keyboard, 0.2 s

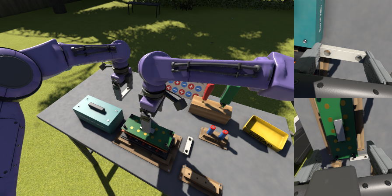R 21 391 283, 1 100 0, 45 0 89, 94. L -111 446 480, 0 100 -1, 45 1 89, 85. Base. Head 3 45. Camera 570, 0 71 70, 100 0 0

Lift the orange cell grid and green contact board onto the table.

R> a4 f43 w1 L> a3 f45 w14 x7
